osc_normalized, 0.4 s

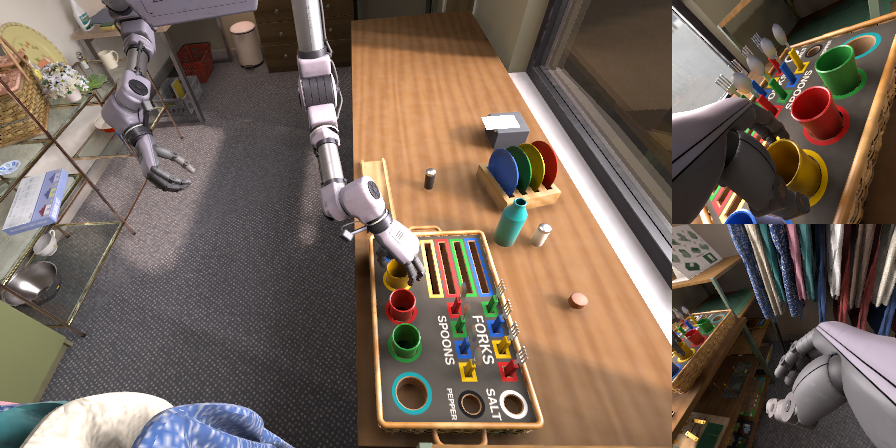R 177 -156 273, 9 72 -69, 96 -25 -14, 26, tips 15 26 125, 22 67 125, 5 67 125, -13 68 122, -33 68 109. L 478 331 111, 2 2 -100, -72 -69 -3, 67, tips 15 -5 125, 24 -87 125, 5 -88 125, -11 -40 62, -27 -39 56. Base. Camera 916 177 851, -64 3 -77, 16 98 -9

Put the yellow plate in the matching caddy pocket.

[0.000, 0.000, 0.000, 0.000, 0.000, 0.000, 0.46, 0.000, 0.000, 0.000, 0.000, 0.000, 0.000, 0.000, 0.000, 0.000, 0.000, 0.000, 0.000, 0.000, 0.000, 0.000, 0.000, 0.001, 0.011, 0.000, 0.000, 0.000, -0.39, -0.001, -0.011, 0.000, 0.000, 0.000, 0.000, 0.000, 0.000, 0.000, 0.002, 0.000, 0.015, 0.003, 0.003, 0.014, 0.000, 0.000, 0.000]
